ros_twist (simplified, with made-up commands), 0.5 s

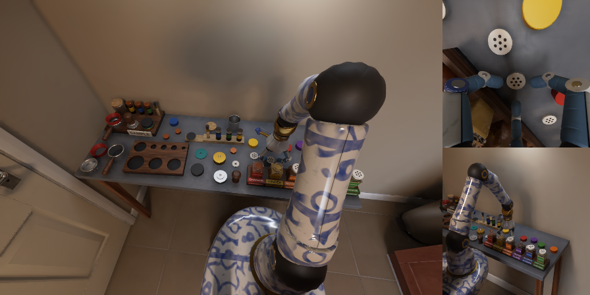R 462 -14 850, 1 0 -100, 50 -87 0, 49, tips 0 -32 133, 28 16 133, -28 16 133. Base. Camera 12 159 1519, 58 7 -81, 11 -99 0

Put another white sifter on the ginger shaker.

twist: {linear: {x: 0.003, y: -0.001, z: -0.058}, angular: {x: 0.00, y: 0.00, z: 0.00}}
gripper: {position: 0.049}
thumb: {thumb_x: 0.000, thumb_y: 0.000, thumb_z: 0.000}
index: {index_x: 0.000, index_y: 0.000, index_z: 0.000}
middle: {middle_x: 0.000, middle_y: 0.000, middle_z: 0.000}
cmd_vel: {linear: {x: 0.000, y: 0.000}, angular: {z: 0.000}}
